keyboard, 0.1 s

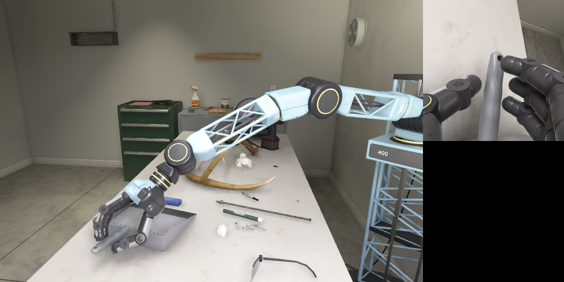R -263 433 637, -63 62 -47, -77 -57 28, 35, tips 0 -28 175, 30 17 175, 0 30 179, -30 24 177. Camera 493, 0 27 96, 100 1 0

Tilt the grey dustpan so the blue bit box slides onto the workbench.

> d1 r1 z12 thumb 0 1 0
